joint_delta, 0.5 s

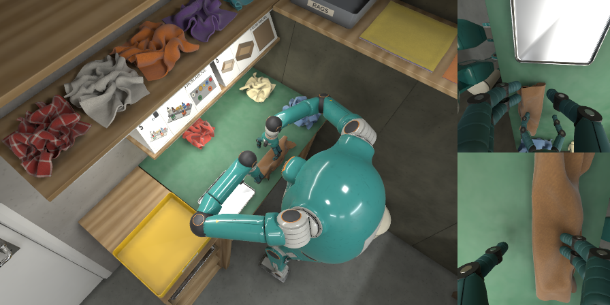R joints 52 48 -51 122 -116 100 74, 352 -151 33, 0 0 -100, -100 1 0, 83, tips 0 -51 146, 12 50 147, -12 50 147. L joints 69 46 -60 129 -105 85 92, 318 37 105, 0 -26 -97, 100 -1 0, 40, tips 0 29 146, 12 -28 147, -12 -28 147. Torso joints 477. Base. Camera 11 637 1422, 30 -41 -86, -79 -61 1

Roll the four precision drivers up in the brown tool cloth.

R493503498519496503513501t500500500i500500500m500501500 Lt500500500i500500500m500500500 B500500500
